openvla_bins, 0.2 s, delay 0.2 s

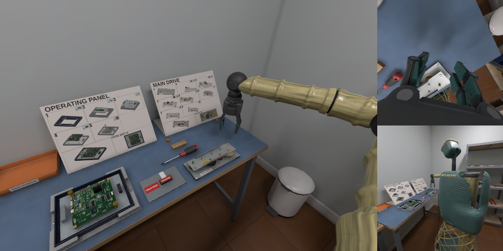R 203 6 849, 0 81 58, 92 23 -32, 61. Base. Head -20 35. Camera 605, 0 -81 -58

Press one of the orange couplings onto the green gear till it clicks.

126 118 142 128 82 95 138 128 128 128 128 128
